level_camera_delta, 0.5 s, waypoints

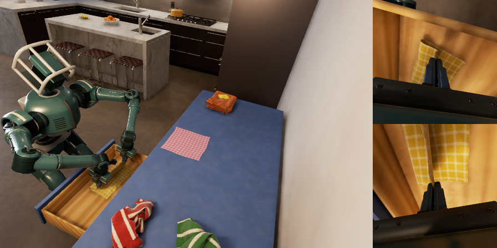R -380 1001 792, -22 97 9, 90 24 -36, 2. L -287 1000 985, -21 97 9, 91 23 -35, 2. Base. Camera 1761, 6 57 82, 100 -10 0

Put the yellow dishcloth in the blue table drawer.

R529520483499500498501 L531521481496500491499 B500500500
